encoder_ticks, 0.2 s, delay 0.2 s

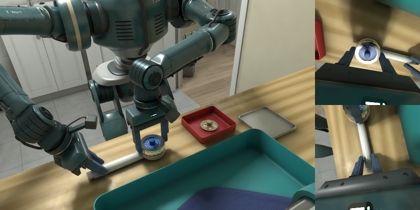R joints -56 126 25 98 147 -46 91, 445 -280 29, 0 51 -86, 100 0 0, 24. L joints 89 -10 -97 66 -88 84 -101, 443 -131 42, 0 0 -100, 5 -100 0, 70. Torso joints 315. Base. Camera 921 -331 511, -75 35 -56, 45 89 -5
1413,3477,2336,3158,3720,1522,3079,24,3061,1930,947,2797,1043,3001,900,70,315,0,0,2048

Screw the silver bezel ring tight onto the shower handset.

1413,3479,2336,3156,3720,1517,3077,1,3062,1929,946,2796,1040,3002,827,84,315,0,0,2048
